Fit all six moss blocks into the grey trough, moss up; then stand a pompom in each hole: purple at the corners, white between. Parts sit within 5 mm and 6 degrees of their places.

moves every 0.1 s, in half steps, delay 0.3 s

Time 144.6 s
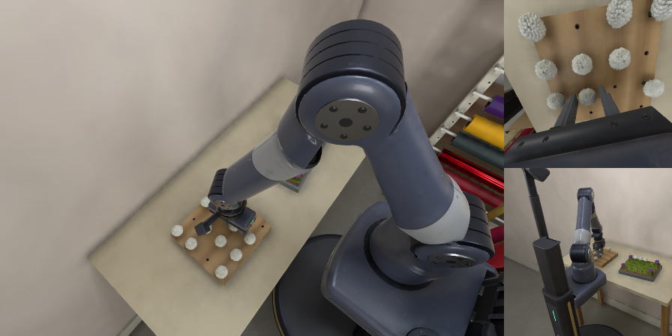C559 R486682311499600501414499552041e524548301

hold
hold
hold
hold
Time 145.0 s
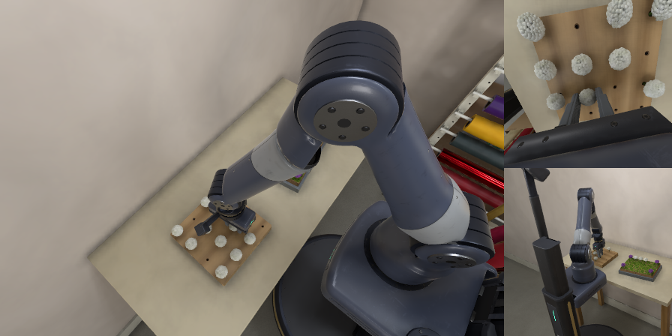C559 R486682311499600501414499552029e524548301

R502482499
R503464501
R506440504
R509426512
R518426536
R531440565
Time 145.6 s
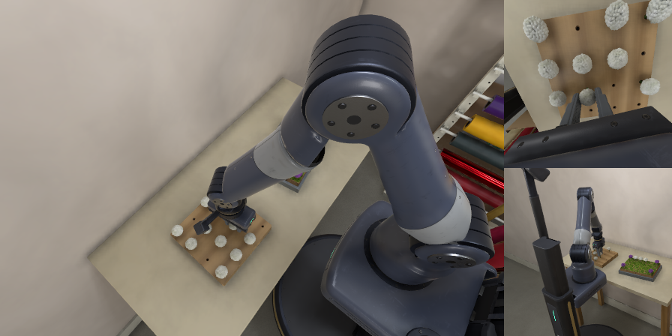C559 R486678311499600501414499552028e527546301

R543464593
R551484607
R554496614
R552500617
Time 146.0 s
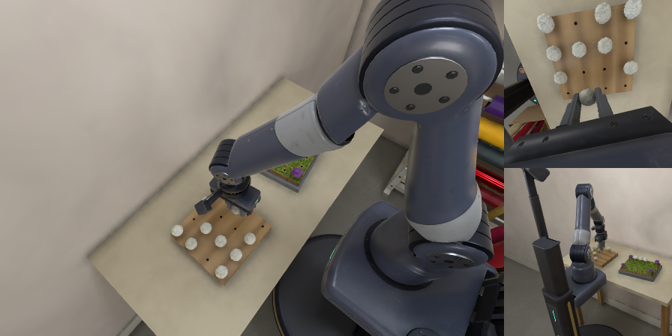C559 R490663319499600500414499552028e539537302

R553500619
R555500618
R554500616
R552500617
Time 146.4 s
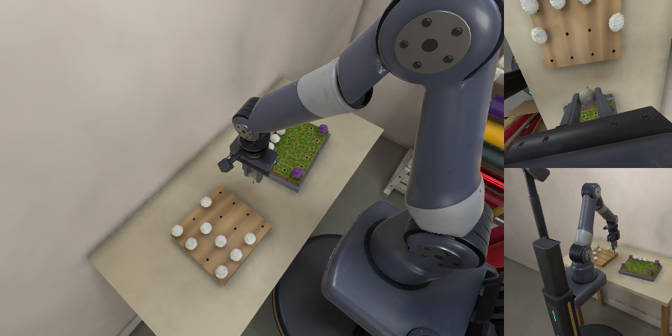C559 R501661343499600500414499552028e545537313

R552500617
R552502617
R550504611
R548508606
